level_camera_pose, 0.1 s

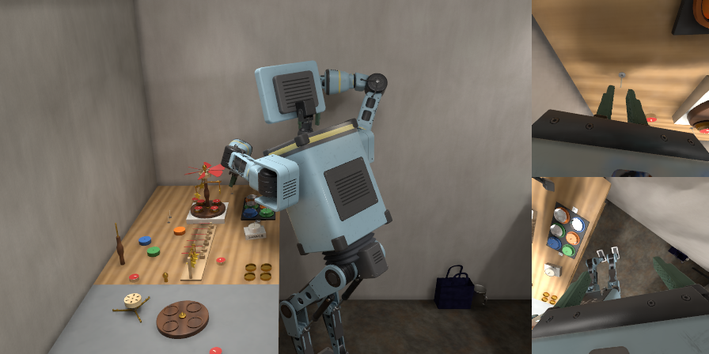R 197 592 2110, 0 100 0, 74 0 68, 110. L -205 919 2171, -35 93 11, -30 0 -95, 22. Base. Camera 1779, -1 38 93, 100 3 0
R549648778500600500574500568110 L449730793465593511470500405022 B500500500

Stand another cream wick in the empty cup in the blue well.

L449733793465593510470500405016
